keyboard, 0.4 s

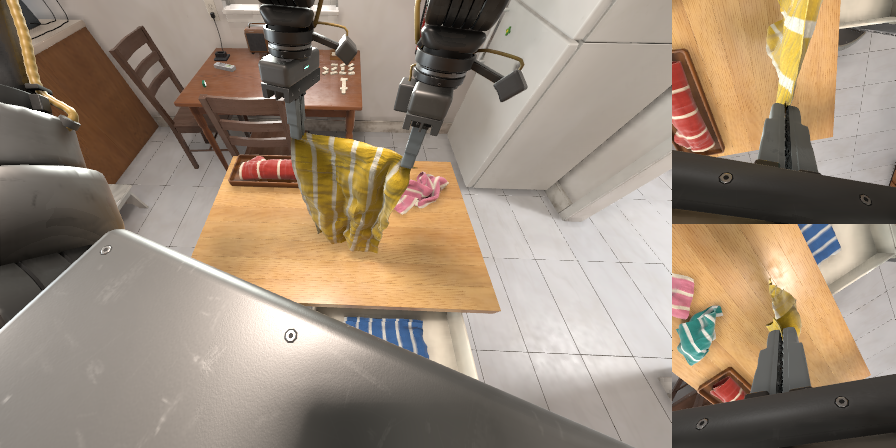R 126 265 302, -5 99 -13, -36 -14 -92, 2. L -74 266 381, -5 99 -13, -36 -14 -92, 2. Base. Camera 1520, 0 84 54, 100 0 0

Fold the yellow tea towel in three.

R> x2 L> x2 B 0 0 3.7
